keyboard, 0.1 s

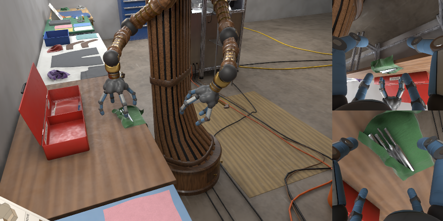R -285 670 1189, 0 100 0, 53 0 -85, 170, tips 0 -95 179, 95 0 179, 0 95 179, -95 0 179. L 115 666 1105, -55 82 15, 36 40 -84, 119, tips 0 70 179, 70 0 179, 0 -69 179, -69 0 179. Base. Camera 1599, -2 51 86, 100 3 0

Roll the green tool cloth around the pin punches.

R> f11 x1
